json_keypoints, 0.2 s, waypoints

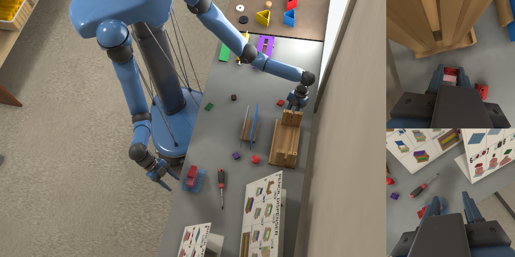R 629 -355 226, 64 22 -73, 33 -94 1, 50. L 615 370 24, 13 -46 -88, -96 -28 0, 30. Base. Camera 1211 -407 1779, -43 16 -89, 57 81 -13
{"right": {"points": [551.7, -381.9, 314.1, 617.5, -321.9, 226.2, 640.8, -388.5, 226.6]}, "left": {"points": [599.7, 425.4, 129.4, 591.2, 362.8, 24.3, 639.7, 377.0, 24.1]}, "base": [0.0, 0.0, 0.000]}

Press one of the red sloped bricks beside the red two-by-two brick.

{"right": {"points": [551.9, -381.6, 314.0, 617.6, -321.7, 226.0, 640.9, -388.2, 226.4]}, "left": {"points": [584.6, 418.9, 144.5, 593.1, 360.4, 39.6, 612.2, 366.1, 39.9]}, "base": [0.0, 0.2, 0.000]}
